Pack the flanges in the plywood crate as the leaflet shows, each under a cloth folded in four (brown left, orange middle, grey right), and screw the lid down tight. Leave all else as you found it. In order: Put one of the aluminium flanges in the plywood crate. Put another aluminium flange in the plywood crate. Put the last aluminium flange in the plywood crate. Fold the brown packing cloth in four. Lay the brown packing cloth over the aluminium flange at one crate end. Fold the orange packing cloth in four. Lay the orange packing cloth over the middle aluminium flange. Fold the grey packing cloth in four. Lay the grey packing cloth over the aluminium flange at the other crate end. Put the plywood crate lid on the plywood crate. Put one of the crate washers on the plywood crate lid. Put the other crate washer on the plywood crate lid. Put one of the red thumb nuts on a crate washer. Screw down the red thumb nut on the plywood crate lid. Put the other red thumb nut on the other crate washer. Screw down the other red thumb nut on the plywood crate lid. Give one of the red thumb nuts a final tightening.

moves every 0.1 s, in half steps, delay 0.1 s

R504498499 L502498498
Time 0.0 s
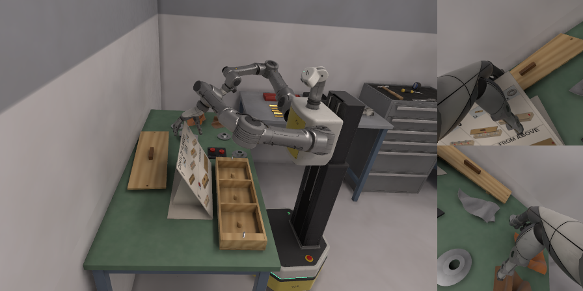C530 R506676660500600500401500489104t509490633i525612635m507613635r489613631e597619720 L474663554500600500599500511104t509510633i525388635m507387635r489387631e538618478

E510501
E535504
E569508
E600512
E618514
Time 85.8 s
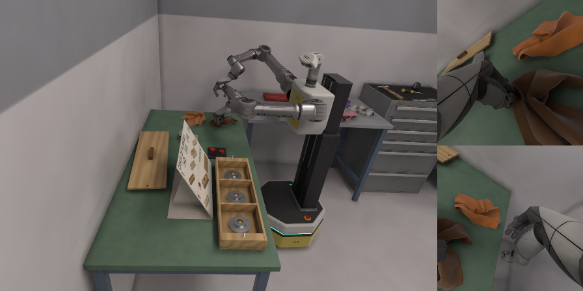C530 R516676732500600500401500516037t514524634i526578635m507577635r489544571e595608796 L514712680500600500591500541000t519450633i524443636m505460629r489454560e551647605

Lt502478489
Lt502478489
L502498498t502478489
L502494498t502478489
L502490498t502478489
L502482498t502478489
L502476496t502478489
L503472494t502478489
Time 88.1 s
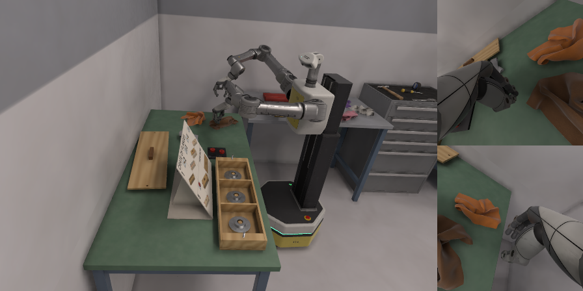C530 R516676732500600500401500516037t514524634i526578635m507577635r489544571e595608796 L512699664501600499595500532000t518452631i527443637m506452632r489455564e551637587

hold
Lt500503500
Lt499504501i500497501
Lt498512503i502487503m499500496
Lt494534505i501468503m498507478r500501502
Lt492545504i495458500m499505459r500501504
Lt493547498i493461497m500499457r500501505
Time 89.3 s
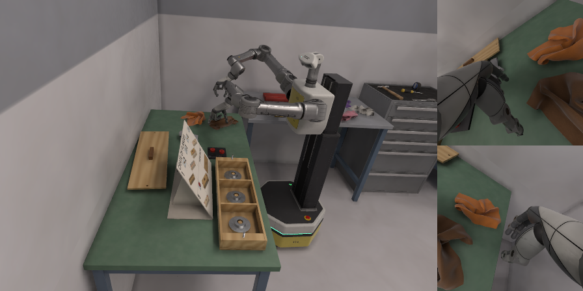C530 R516676732500600500401500516037t514524634i526578635m507577635r489544571e595608796 L512699664501600499595500532076t509512632i517387634m506453581r489457571e551637587

hold
hold
L504500500t501493501i500503501m501500499
L504500502502496502500t502490501i500506501
L504500504502494502500t502488501i500509501
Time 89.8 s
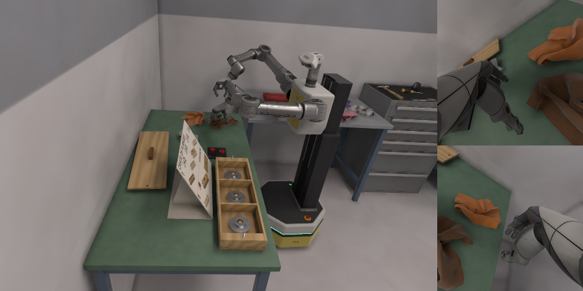C530 R516676732500600500401500516037t514524634i526578635m507577635r489544571e595608796 L512699665500600500594500533067t510505634i517392636m507453580r489457571e551637588

L505500509500492500500t502490500i500509500
L505500511500490500500t502490500i500504498e498510522
L505500513500490500500t502490500i500502498e497512524
L506502515500488500500t502489500i500503499
L507500513500488500500t502489500i500507500
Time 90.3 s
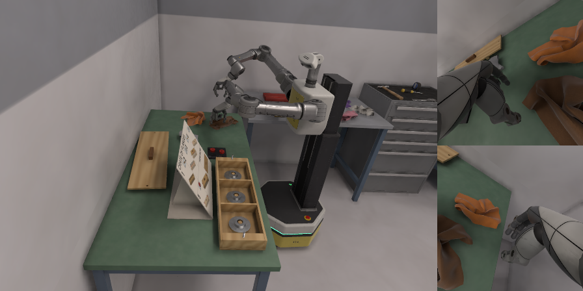C530 R516676732500600500401500516037t514524634i526578635m507577635r489544571e595609796 L513699668500600500591500541045t512488634i517402635m507453580r489457571e551639593

L507502513500488502500t502490500i500510500
L507500513500488502500t501492500i499511500
L504502515500488500500t500499500i499511500
L504502515502488500500t500501500i500505500e499496530
L507504513502488500500t500501500i500505500e501486526
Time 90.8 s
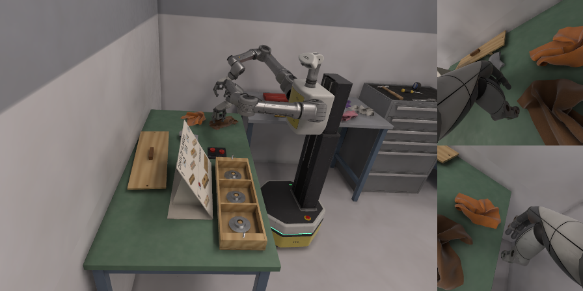C530 R516676732500600500401500516037t514524634i526578635m507577635r489544571e595608796 L514700672500600500586500551029t514480634i516418636m507453580r489457571e551639600

L507506511500490500500t500499500i500504500e501492526
L503512508500490500500t500497500e499506528
L501516508500490502500t500494499i501507499
L504522504500492500500t500499500i500501500
L502518502500494500500i500499500e502502514
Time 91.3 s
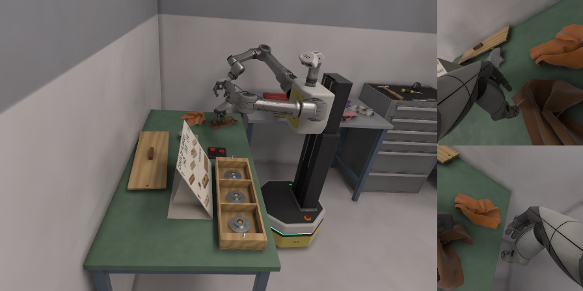C530 R516676732500600500401500516037t514524634i526578635m507577635r489544571e595608796 L514705675500600500581500559021t514476634i517424635m507453580r489457571e551639606

L502512502500494500500t500501500e502492516
L502508502e502492514
Re498504500
hold
hold
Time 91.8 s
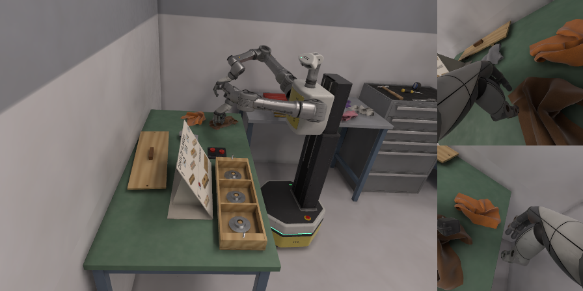C530 R516676732500600500401500516037t514524634i526578635m507577635r489544571e595608796 L514707676500600500579500561024t514477634i516421635m507453580r489457571e551637608

hold
L502498498
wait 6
L502500498
L500504500
L500506502
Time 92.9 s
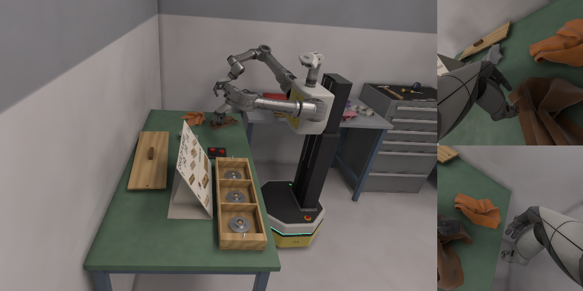C530 R516676732500600500401500516037t514524634i526578635m507577635r489544571e595608796 L514707676500600500579500561024t514477634i516421635m507453580r489457571e551637608

L502508502500498500500
L502508500
L500508500
L500506500
L502508500
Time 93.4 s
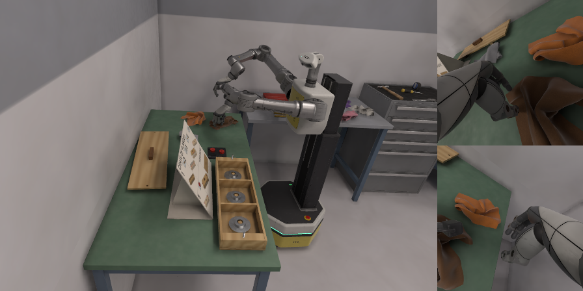C530 R516676732500600500401500516037t514524634i526578635m507577635r489544571e595608796 L514710676500600500578500562024t514477634i516421635m507453580r489457571e551639610

L502508500
L502508500
L502508498
L502508498
L502506498
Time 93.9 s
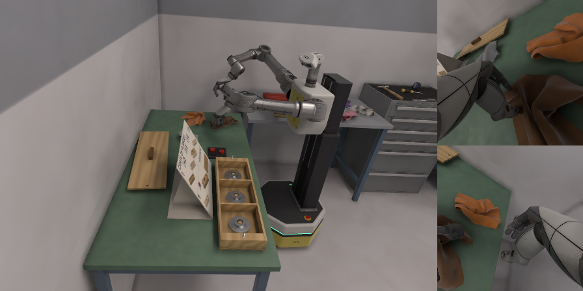C530 R516676732500600500401500516037t514524634i526578635m507577635r489544571e595608796 L514712677500600500578500562024t514477634i516422635m507453580r489457571e551640610

L502498498
hold
hold
hold
hold
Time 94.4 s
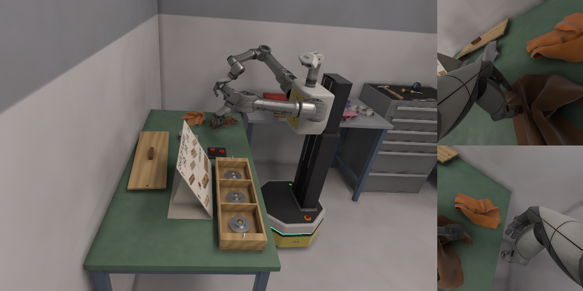C530 R516676732500600500401500516037t514524634i526578635m507577635r489544571e595608796 L514712677500600500578500562024t514477634i516422635m507453580r489457571e551640610

hold
Lt500498500i500502500
L502500498t501496501i500504500
L502502498i500505500
Lt501496500
Lt501495500i500505500
Lt501495500i500505500
Li500505500
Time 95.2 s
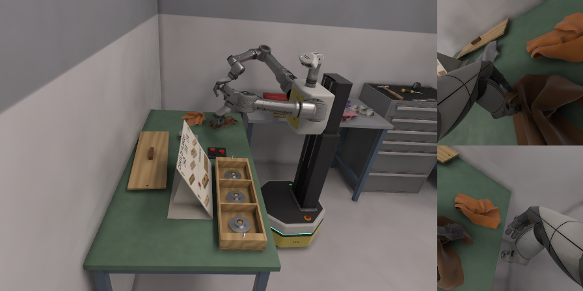C530 R516676732500600500401500516037t514524634i526578635m507577635r489544571e595608796 L514712677500600500578500562015t515471634i516427635m507453580r489457571e551640610

L502504498t501496500i500505500
Lt501496500i500505500
L502502498t501495500i501505500
Lt501495500i501506500
Lt501495500i501506500
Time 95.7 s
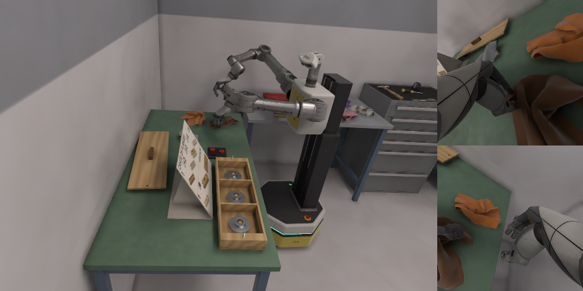C530 R516676732500600500401500516037t514524634i526578635m507577635r489544571e595608796 L514712677500600500578500562006t516465634i517434636m507453580r489457571e551640610

Lt501495500i500505500
Lt501495500i501506500
Lt501495500i501506500
Lt501495500i501506500
Lt501494500i501507499
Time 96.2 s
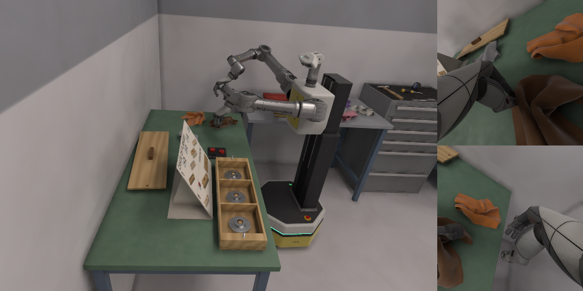C530 R516676732500600500401500516037t514524634i526578635m507577635r489544571e595608796 L514712677500600500578500562000t517460635i518441636m507453580r489457571e551640610

Lt501493499i500505498
Lt501493498i501508498
Lt502483494i503520493m500500498r500499498
Lt503473488i505530487m500500496r500500497
L502502498t504468486i507533484r500500497
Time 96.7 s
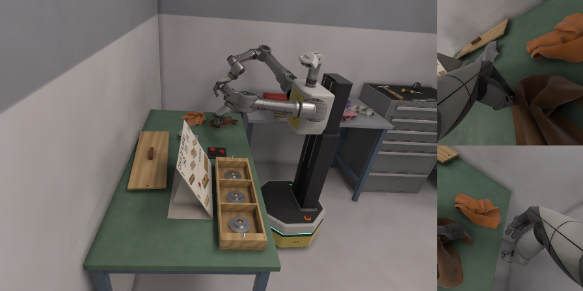C530 R516676732500600500401500516037t514524634i526578635m507577635r489544571e595608796 L514712677500600500578500562000t517459636i518442636m507453579r489456570e551640610

Lt504467485m500500497r500500497
Lt504468485m500500497r500500497
Lt504468486m500500497r500500497
L502502496t504468486m500500497r500499497
Lt504467486m500500497r500499497
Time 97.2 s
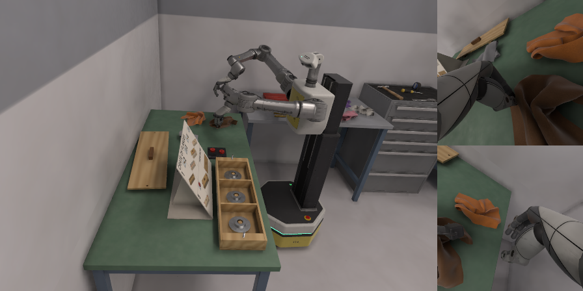C530 R516676732500600500401500516037t514524634i526578635m507577635r489544571e595608796 L514712677500600500578500562000t517459635i518444636m507453573r489457565e551640610

Lt504467486m500500497r500499497
Lt504467486m500500497
Lt504467486m500499497r500499498
Lt504467486
Lt504468486r500498499
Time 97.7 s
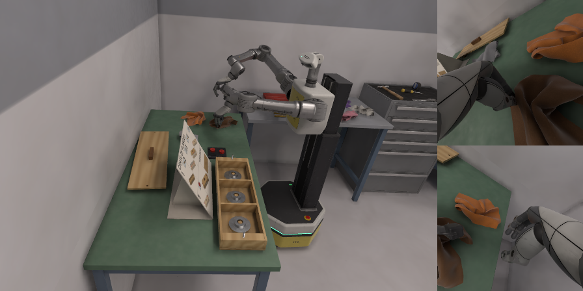C530 R516676732500600500401500516037t514524634i526578635m507577635r489544571e595608796 L514712677500600500578500562000t517459635i518443636m507452569r489455561e551640610

Lt504468486
Lt504468486
Lt504467486
L502504498t504467486
Lt504468486
Lt504468486
Lt504468486
Lt504468486
Lt504468486
L502498498t504468486
L502494498t504468486
L502490496t504468486
L502482496t504468486
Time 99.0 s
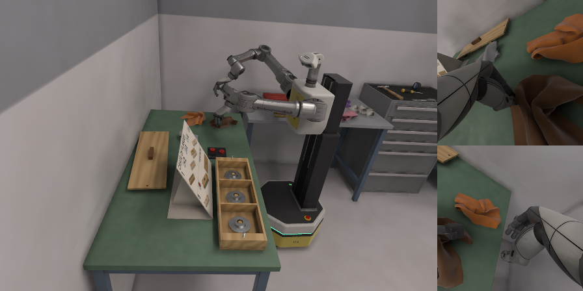C530 R516676732500600500401500516037t514524634i526578635m507577635r489544571e595608796 L514711677500600500578500562000t517459635i518444636m507452568r489453560e551639610

L502474498t504468486
L502470498t504468486
L502472498t504468486
L502478498t504468486
L502486498t504468486
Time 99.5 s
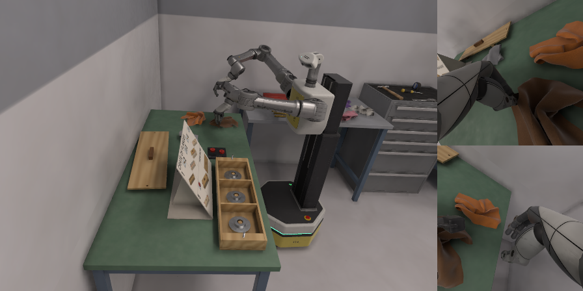C530 R516676732500600500401500516037t514524634i526578635m507577635r489544571e595608796 L514705677500600500578500562000t517459635i518444636m507452568r489453560e551635609

Lt504468486
L502496500t504468486
Lt504468486
Lt504468486
Lt504468486
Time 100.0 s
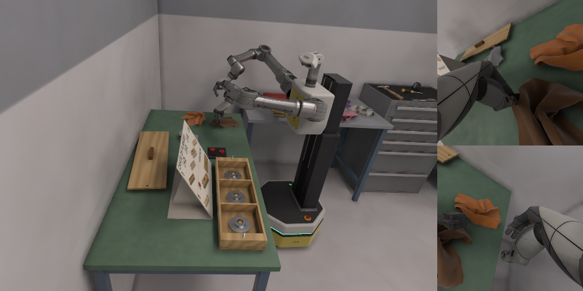C530 R516676732500600500401500516037t514524634i526578635m507577635r489544571e595608796 L514704677500600500578500562000t517459635i518444636m507452568r489453560e551635610

Lt504468486
Lt504468486
Lt504468486
Rt500499500i500501500 Lt504468486
Rt499494502i499508502m499493496 Lt504468486
Rt497482502i496519502m499480481 Lt504468486
Rt496476501i493526500m499471461 Lt504468486
Rt496476498i493522498m501479453 Lt504468486
Rt497482497i494515497 Lt504468486
Ri497507498m501498488 Lt504468486
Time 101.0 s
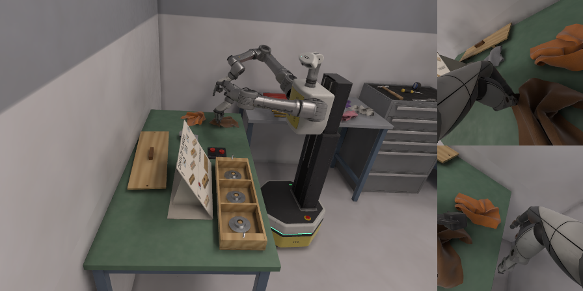C530 R516676732500600500401500516067t509494634i518609635m507547585r489544571e595608796 L514704677500600500578500562000t517459635i518444636m507452568r489453560e551635610

Rm500500496 Lt504468486
Lt504468486
R502498496t500502501i499497501 L503498494t504468486
R501500494t501506501i500493501m500500499 L501496488500502500500t504468486
R501500490t502509501i500490501 L500496482500504500500t504468486
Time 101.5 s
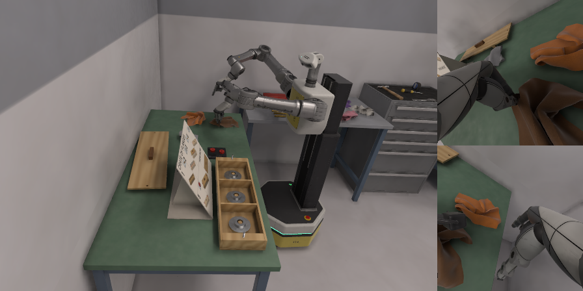C530 R516676732500600500401500516070t509492633i516608635m507547581r489544571e594608796 L514704676500600500579500562000t517459635i518444636m507452568r489453560e551635608

R500502486500498500500t501510500i500490500 L497494473500506500500t504468486
R500502482i500491500 L496492467500510500500t504468486
R498504478500498500500i500490500 L494490459502512500500t504468486
R497504473500498500500t500502499i500490500 L495492455502512500500t504468486
R497506473500496500500t501505500i500490500 L493492451500512500500t504468486
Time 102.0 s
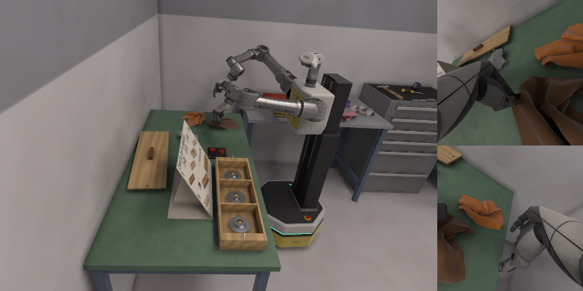C530 R515677727500600500401500514051t511502634i516591636m507547580r489544571e590608793 L512702667500600501584500554000t517459635i518444636m507452568r489453560e551632597

R499506474t501509500i500490500 L495492451500514500500t504468486
R499506476t502510500i500490500 L497494453500514500500t504468486
R499506476500498500500t502510500i500495500 L497496451500514500500t504468486
R497506475500496500500t502510500i500497500 L497498451500514500500t504468486
R497504475t502509500 L499500452500514500500t504468486
